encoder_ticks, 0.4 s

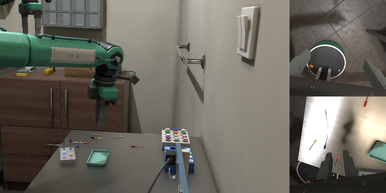R joints 86 79 -91 79 98 -87 14, 529 -636 72, -4 13 -99, -26 -96 -12, 22. L joints 103 6 -78 78 -80 106 -105, 574 -71 306, 0 0 -100, 0 -100 0, 110. Torso joints 582. Camera -43 -1442 392, 67 71 -23, 74 -68 4
3025,2950,1014,2948,3157,1060,2211,22,3216,2113,1165,2937,1135,3250,855,110,582

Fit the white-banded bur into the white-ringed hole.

3019,2709,962,2602,3182,884,2172,29,3214,2113,1164,2940,1134,3248,857,110,584
